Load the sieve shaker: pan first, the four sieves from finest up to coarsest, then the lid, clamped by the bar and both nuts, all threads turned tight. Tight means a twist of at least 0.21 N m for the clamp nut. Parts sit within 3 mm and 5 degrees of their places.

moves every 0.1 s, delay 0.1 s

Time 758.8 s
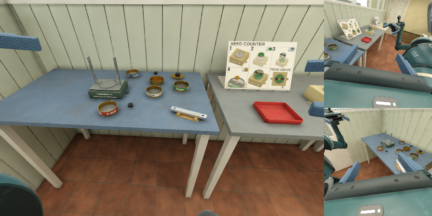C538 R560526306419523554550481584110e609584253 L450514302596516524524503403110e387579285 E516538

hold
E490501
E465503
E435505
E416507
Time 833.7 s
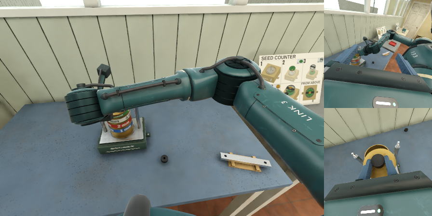C540 R455574351489559580599499514036e535536320 L426512276577516561562503421110e374577235 E492540

hold
hold
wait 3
R500500501
hold
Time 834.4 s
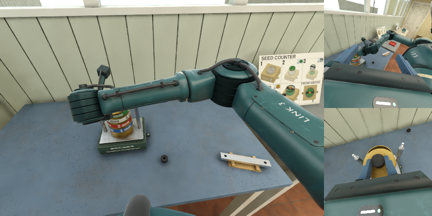C540 R454575353488559580599500515036e535536320 L426512276577516561562503421110e374577235 E492540

hold
hold
R500501507
R499502513
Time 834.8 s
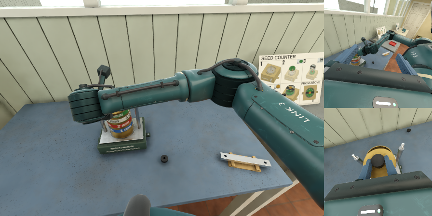C540 R454575354488559580599500515036e535536320 L426512276577516561562503421110e374577235 E492540

R498503517499500500500
R498504517
R499505511
R499507503
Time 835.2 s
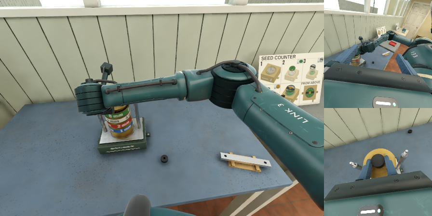C540 R453577361488560579599500515036e535538320 L426512276577516561562503421110e374577235 E492540

R500507500
R500506500
hold
hold
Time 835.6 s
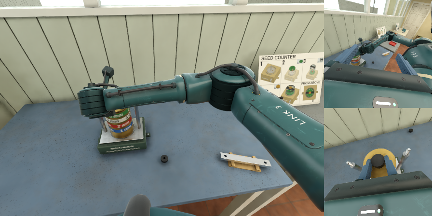C540 R453580361488560579599500515036e535539320 L426512276577516561562503421110e374577235 E492540

hold
R500500500500500500516
hold
hold
hold
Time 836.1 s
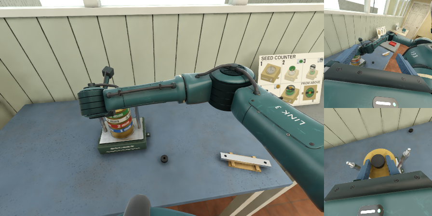C540 R453580361488560579599500515052e535539320 L426512276577516561562503421110e374577235 E492540

hold
hold
R501496494
R502491488
R503488485
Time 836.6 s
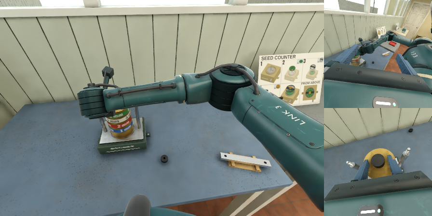C540 R453579359488560579599500515052e535538320 L426512276577516561562503421110e374577235 E492540

R504489484500499500504
R511493485501495501500
R519498487501492503500
R531504489502489505500
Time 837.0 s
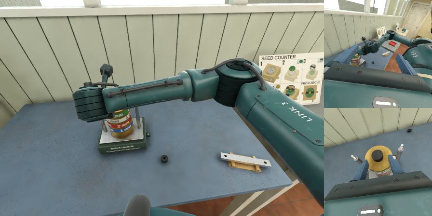C540 R457575352483559579598501520056e543536322 L426512276577516561562503421110e374577235 E492540

R540509489503487507500
R545512489504486507500
R546513490504485506500
R546513490504485506500
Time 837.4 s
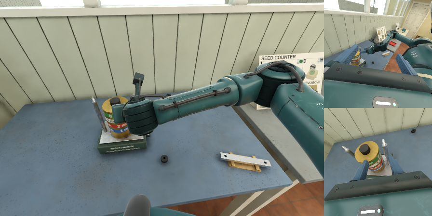C540 R475578348462552577592509539056e573540320 L426512276577516561562503421110e374577235 E492540

R546512491504486505500
R547513491504486504500
R547513492504486504500
R547513492504486503500
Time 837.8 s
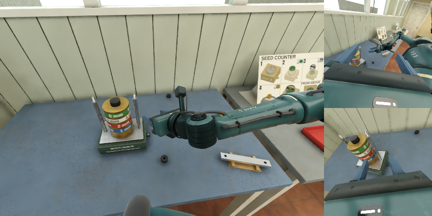C540 R495584344443543570580512559056e604544304 L426512276578516561562503421110e374577235 E492540

R548513491505486501500
R547513492504486500500
R548514492503486500500
R548514492503487499500
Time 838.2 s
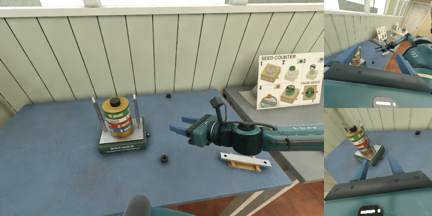C540 R517590340429538559566508575056e624543279 L426512276578516561562503421110e374577235 E492540

R548516491503488497500
R549516491502488496500
R549517491501487495500
R549518492500488493500
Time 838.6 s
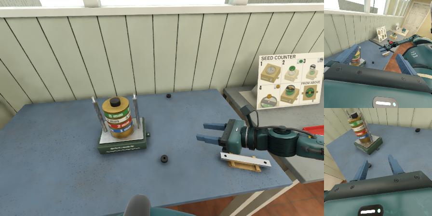C540 R538596336421540546551502586056e630541262 L426512276577516561562503421110e374577235 E492540

R549519492499489492500
R549520491498489491500
R549521491498489491500
R548522492497490490500
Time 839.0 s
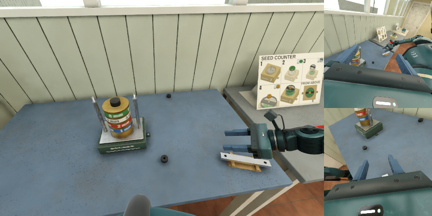C540 R560605332420551532536498593056e631539255 L426512276577516561562503421110e374577235 E492540

R548522492496491489500
R544521493496493489500
R537519494496494491500
R526514496497495494500
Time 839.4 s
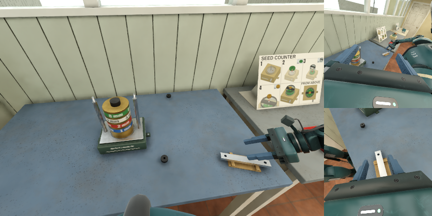C540 R582615328426565518522499597056e631539255 L426512276577516561562503421110e374577235 E492540

R516509498498497496500
R508504499499499497500
hold
R500500500
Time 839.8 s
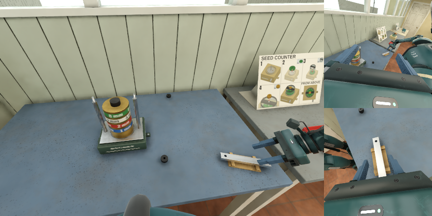C540 R587617328429568515520500598056e631539256 L426512276577516561562503421110e374577235 E492540

hold
R499501500
R498504501
R496508501
R494513502499499500500
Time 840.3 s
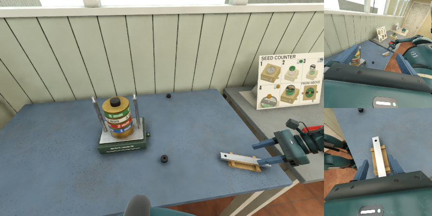C540 R586619328429568515520500598056e631540257 L426512276577516561562503421110e374577235 E492540

R491517502
R489517503
R489515502
R491511502
